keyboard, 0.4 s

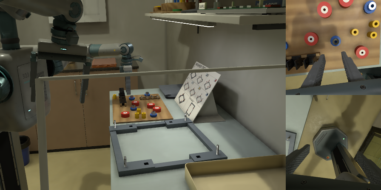R -257 238 780, -20 98 3, -91 -18 -36, 128. L -103 466 1618, 0 100 -1, 15 -1 -99, 45. Base. Camera 594, -1 29 96, 100 3 0

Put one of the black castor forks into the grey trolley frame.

L> a31 f14 w60 e1
